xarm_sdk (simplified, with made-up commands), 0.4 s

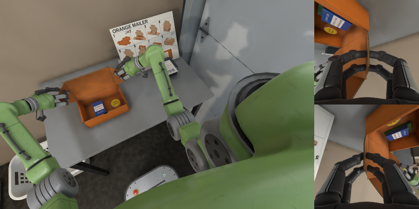R 647 -101 987, 52 58 -63, -76 64 -3, 0, tips 18 -8 146, 18 4 145, -18 6 146, -18 -7 146. L 653 178 977, 55 -56 -63, 73 68 3, 0, tips 18 8 130, 18 -6 130, -18 -7 130, -18 8 130. Base. Camera 94 -31 1550, 44 -24 -86, -47 -88 0
right.set_servo_cartesian([647.4, -100.6, 987.1, -177.4, 51.1, -128.1])
right.set_gripper_position(0)
right.move_thumb(18.4, -8.4, 145.8)
right.move_index(18.4, 3.9, 145.5)
right.move_middle(-18.4, 5.8, 146.1)
right.move_ring(-18.4, -6.5, 145.6)
left.set_servo_cartesian([652.5, 178.0, 977.0, 177.1, 51.2, 130.8])
left.set_gripper_position(0)
left.move_thumb(18.4, 8.1, 129.5)
left.move_index(18.4, -6.0, 130.0)
left.move_middle(-18.4, -6.6, 130.4)
left.move_ring(-18.4, 7.8, 130.0)
base.move(0.0, 0.0, 0.0)

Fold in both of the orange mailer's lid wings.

right.set_servo_cartesian([637.4, -92.8, 987.0, -178.4, 51.8, -146.7])
right.move_thumb(18.5, 17.7, 130.3)
right.move_index(18.4, -31.1, 120.4)
right.move_middle(-18.4, -31.4, 119.9)
right.move_ring(-18.4, 28.3, 121.2)
left.set_servo_cartesian([644.9, 172.3, 976.9, 177.9, 52.0, 149.9])
left.move_thumb(18.4, -5.4, 119.0)
left.move_index(18.4, 16.0, 111.9)
left.move_middle(-18.4, 16.1, 112.1)
left.move_ring(-18.4, -15.7, 111.8)
base.move(0.1, 0.0, 0.0)
